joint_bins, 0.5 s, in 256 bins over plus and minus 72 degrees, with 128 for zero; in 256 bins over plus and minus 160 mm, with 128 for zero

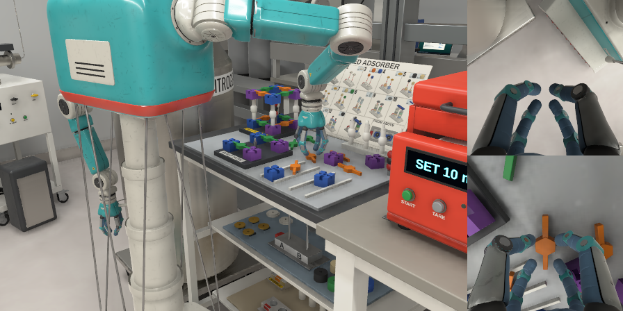R joints 61 65 -91 106 -107 58 -32, 392 -327 900, 1 0 -100, 1 -100 0, 39, tips 0 -26 124, 26 0 124, 0 26 123, -26 0 123. L joints 6 30 -89 50 -163 21 -15, 82 341 532, 0 0 -100, 0 -100 0, 20, tips 0 17 123, 17 0 123, 0 -17 123, -17 0 123. Torso joints 590. Base. Camera -755 -1005 1361, 71 62 -34, 64 -76 -4

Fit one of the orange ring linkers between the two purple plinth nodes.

125 125 127 125 126 126 128 77 128 128 128 128 128 128 128 128 128 128 128 128 128 128 128 128 128 128 128 40 128 128 128 128 128 128 128 128 128 128 128 128 128 128 128 128
